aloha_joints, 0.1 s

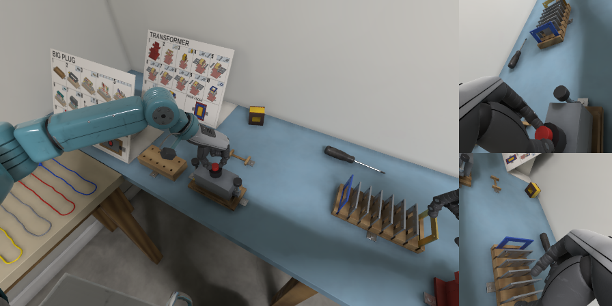R joints 25 95 -32 129 82 -42 9, 384 -334 193, 0 1 -100, 86 51 0, 25, tips 15 19 124, 15 74 125, 7 43 74. L joints 63 50 -69 106 76 -56 -9, 463 154 123, -2 1 -100, -50 86 2, 8, tips 15 -30 124, 15 -62 125, 7 -45 62. Torso joints 383. Base. Head 15 48. Camera 120 20 578, 65 17 -74, 26 -97 0
[1.108, 0.869, -1.212, 1.852, 1.333, -0.985, -0.153, 0.08, 0.015, -0.030, 0.124, 0.015, -0.062, 0.125, 0.007, -0.045, 0.062, 0.444, 1.656, -0.552, 2.247, 1.425, -0.736, 0.164, 0.26, 0.015, 0.019, 0.124, 0.015, 0.074, 0.125, 0.007, 0.043, 0.074, 0.383, 0.000, 0.000, 0.000, 0.263, 0.838]

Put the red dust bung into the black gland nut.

[1.108, 0.870, -1.212, 1.853, 1.333, -0.985, -0.153, 0.00, 0.014, -0.030, 0.124, 0.015, -0.061, 0.125, 0.007, -0.045, 0.062, 0.444, 1.656, -0.552, 2.247, 1.425, -0.736, 0.164, 0.26, 0.015, 0.019, 0.124, 0.015, 0.074, 0.125, 0.007, 0.043, 0.074, 0.383, 0.000, 0.000, 0.000, 0.263, 0.838]
